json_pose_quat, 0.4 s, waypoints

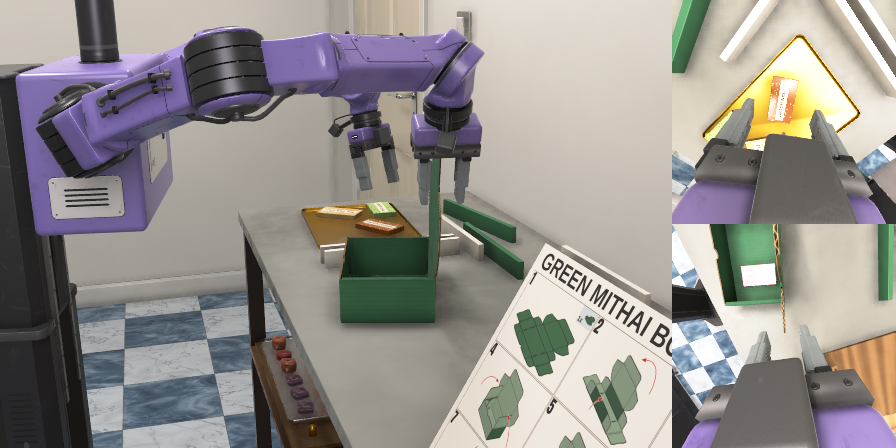R 575 -188 235, 0 31 -95, 100 -1 0, 43. L 548 413 117, 18 -19 -97, -74 -67 -1, 81. Base. Camera 347 -1395 539, 5 96 -27, 100 -6 -3
{"right": {"position": [0.575, -0.188, 0.235], "rotation": [0.110, -0.703, -0.694, -0.112], "gripper": 0.043}, "left": {"position": [0.548, 0.413, 0.117], "rotation": [0.050, 0.907, -0.400, 0.119], "gripper": 0.081}, "base": [0.000, 0.000, 0.000]}

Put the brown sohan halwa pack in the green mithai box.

{"left": {"position": [0.547, 0.414, 0.067], "gripper": 0.078}}
